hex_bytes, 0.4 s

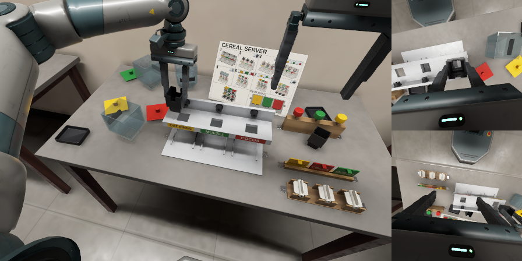R 235 232 326, 0 100 0, -97 0 24, 128. L -68 402 518, -4 99 -11, -96 -1 27, 53. Base. Camera 635, 0 75 66, 100 0 0

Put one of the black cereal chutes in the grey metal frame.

8028017FF8008008000007ED79C87C8088027D2A8B800800800
